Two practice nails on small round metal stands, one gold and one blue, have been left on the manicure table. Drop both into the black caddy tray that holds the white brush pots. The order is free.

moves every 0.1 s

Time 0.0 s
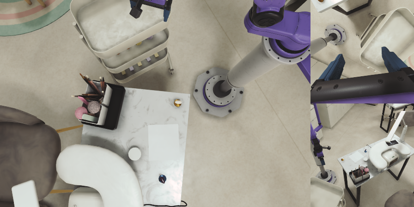C582 R490679354497600498404497526094e548584348

hold
R502503497499500500500
R504507492497501501496
R508514482494502502500
R513522472491503504492
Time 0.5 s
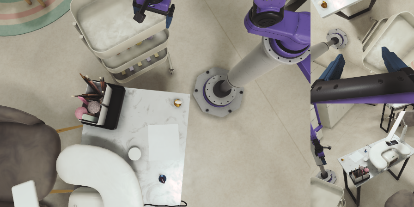C582 R492682350495600493404497528094e548584347

R516528465488503505500
R518531461487503505497
R516527467489503504500
R513521475491503503500
R510516479492502502500
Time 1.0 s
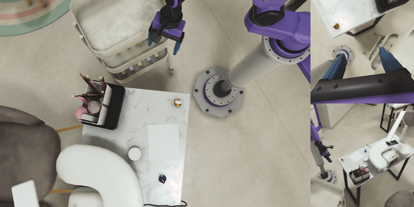C582 R501698331486595473406496535083e545586346

R509515480493502502496
R509515481493502502500
R509515482494502502500
R509514483494502502500
R508513483494502503500
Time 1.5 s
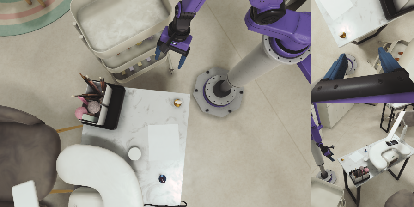C582 R506706321481591462408497539079e537589344

R508514482494501503497
R509517478493502503500
R510519476491503503500e476522488
R512520475491503504496e479528484
R515524470490503504500e477538473
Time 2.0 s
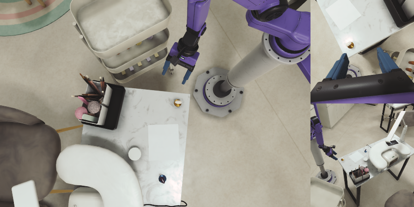C582 R513717308474583450410497543072e526600337

R517528465488503504497e473550461
R516528465488504505500e476557454
R515526468489504505500e484557452
R512519476491503503500
R507511485494501502500
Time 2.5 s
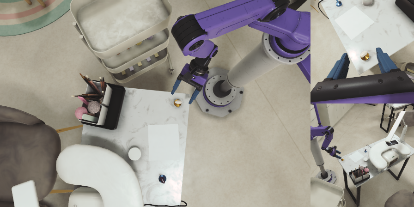C582 R520730292465569437413500549069e515628314

R503505493
hold
hold
hold
R497503499
R494508497500500500490
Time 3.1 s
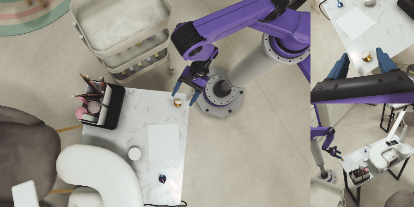C582 R520731291465568436412500548069e515632312

R492514494
R492519493500500500483
R494517494
R496511495
R498506497
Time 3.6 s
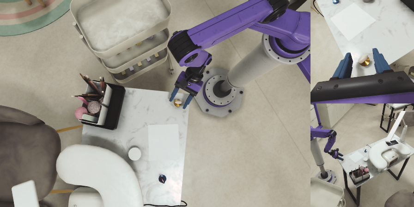C582 R517739287465568436412500548052e514639310

R499503498500501500460
R499502499500501500460
R500502499500500500490
R500502500500500500490
R500502500500500500490
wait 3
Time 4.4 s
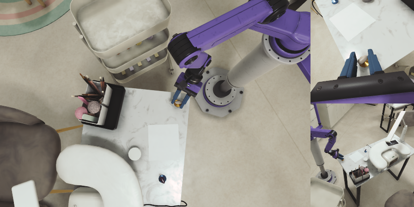C582 R517740287464568436413500549030e514640309

hold
R499494500
R497485500
R491472500501502498500
R484464500502506497500
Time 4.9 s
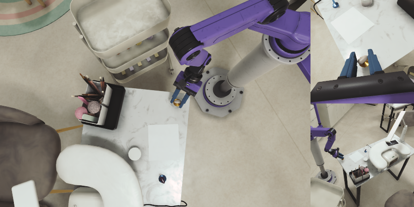C582 R515736287464569437413500549030e515631311

R476470501503511495500
R472481501504515493500
R470490501504516492500
R471496501504516492500
R473499501504516493500e501488495
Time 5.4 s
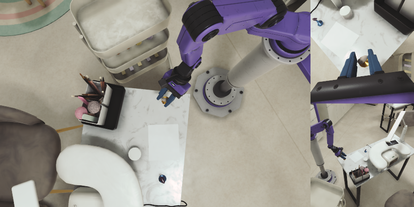C582 R500724287459578452430507571030e521612313

R475499502505515494500e498490492
R475499502505515493500e498491492
R474499502504516492500e500492492
R473498501504516493500e501494491
R473498502505517493500e502497490
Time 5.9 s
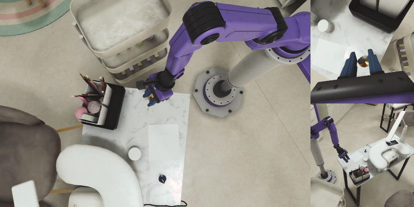C582 R485723288460587471455509589030e520607309

R472499502505517493500e502500488
R472499501504516494500e502504487
R477499501503513497500
R485499502503510501500
R489500501502507503500
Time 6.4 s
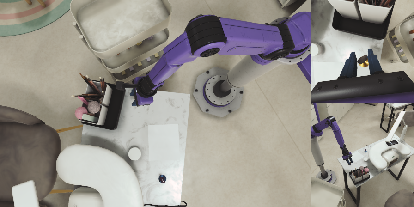C582 R473723289462592488481505598030e521609303

R489499501501507504500
R489499502501507503500
R489500501501506503500
R491500501501505504500
R491500501501505505500
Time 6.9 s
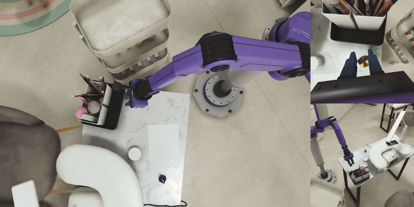C582 R467723289455589494492502600030e529616297

R491499502501505506500
R492499502501505506500
R492500502501505505500e519520496
R493500503501505504500e511514497
R494499502501504504500e505508498
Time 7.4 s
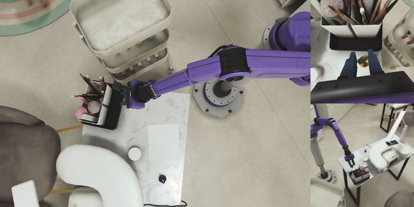C582 R463723290446584500501500600030e540626295

R495500500501503505500e502505497
R495500500501503505500e501504497
R495500500500503504500e500503497
R495500501500504504500e499502498
R495500501500504504500e498502497
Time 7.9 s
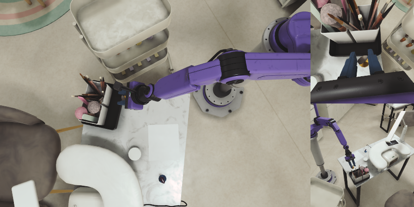C582 R460723290441580504507499600030e540628293

R494500500501504506500e498504496
R491500500501505508500e498507495
R488499500501506509500e498510494
R489499500500506508500e499510495
R493500500500505506500e500508496
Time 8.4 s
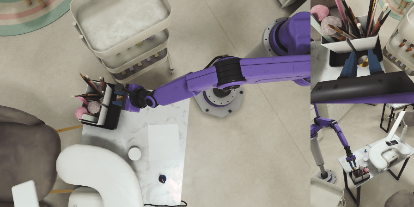C582 R455723291431572512516499599030e539632291

R496499500500503504500e500504497
hold
hold
hold
R492504501500499500500
